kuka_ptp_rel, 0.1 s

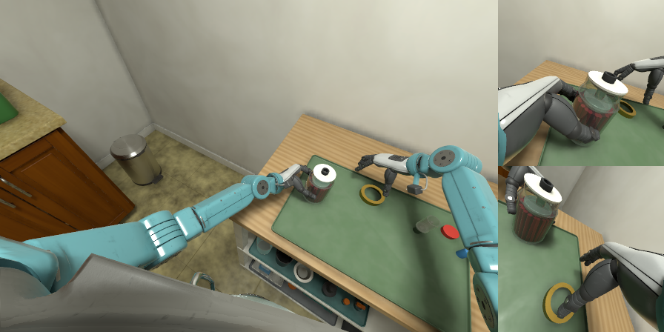R joints 39 26 -19 64 55 -65 -41, 572 -278 84, 0 0 -100, 76 65 0, 96, tips 16 -10 124, 24 103 125, 6 103 125. L joints 29 2 -43 59 61 -17 25, 518 -96 61, 1 -86 -50, -100 -1 0, 72, tips 15 -5 125, 21 -94 128, 4 -90 126. Torso joints 412. Base. Camera 109 19 641, 59 15 -79, 25 -97 0

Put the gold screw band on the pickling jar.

R: PTP_REL {A1 -0.40, A2 0.20, A3 0.42, A4 -1.68, A5 0.91, A6 0.92, A7 -2.11}
R: GRIP(95.8)
L: PTP_REL {A1 0.01, A2 0.01, A3 -0.01, A4 -0.02, A5 0.05, A6 0.01, A7 -0.03}
L: GRIP(56.8)
